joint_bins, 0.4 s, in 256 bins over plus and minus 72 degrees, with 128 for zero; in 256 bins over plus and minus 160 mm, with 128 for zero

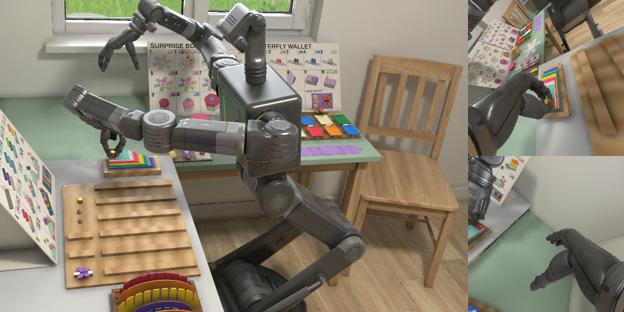R joints 100 99 -58 122 -88 85 -155, 368 -429 255, 0 0 -100, 100 0 0, 96, tips 15 -12 123, 21 106 124, 4 106 125, -13 107 122, -28 104 102. L joints 94 -23 -86 32 118 -102 -107, 437 -173 73, 0 -1 -100, 96 26 0, 7, tips 15 -36 125, 24 -58 125, 6 -57 125, -10 -43 56, -22 -42 51. Torso joints 191. Base. Camera 711 1493 1060, -33 -80 -50, -94 33 10

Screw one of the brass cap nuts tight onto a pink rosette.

128 128 128 128 128 128 128 255 128 128 128 128 128 128 128 128 128 128 128 128 128 128 128 125 146 132 159 127 151 167 28 129 139 131 129 122 129 128 122 130 128 128 128 128 128 128 128 128 128 128
